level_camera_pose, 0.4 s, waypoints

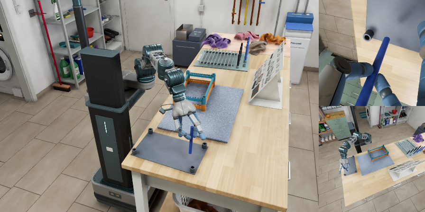R 106 778 951, 25 86 -45, 87 0 49, 6, tips 0 -10 156, 98 0 156, 0 15 156, -97 0 156. Base. Camera 1812, -2 55 84, 100 4 0
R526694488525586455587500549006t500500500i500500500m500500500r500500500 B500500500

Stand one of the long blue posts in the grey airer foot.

R526694488525586455587500549000t500530477m500452452 B439500506
